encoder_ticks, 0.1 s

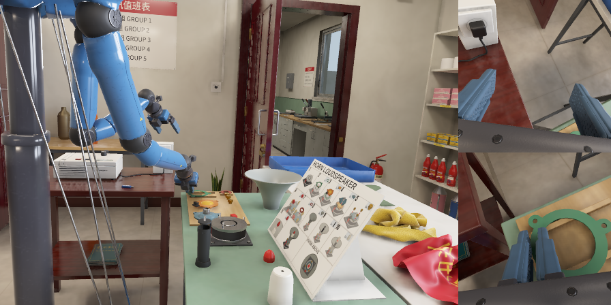R joints -43 19 53 24 -29 147, 485 226 32, 37 62 -69, 86 -51 0, 11. L joints 25 -12 135 -10 -78 -160, 429 421 275, 56 45 -70, 69 -71 11, 94. Torso joints 747. Base. Camera 13 -1237 493, 40 90 -18, 92 -40 5
1556,2263,2654,2324,1714,3725,11,2336,1911,3585,1939,1161,224,94,747,0,0,2048

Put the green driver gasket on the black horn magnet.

1556,2263,2653,2324,1714,3724,0,2336,1911,3584,1938,1161,224,94,747,0,0,2048
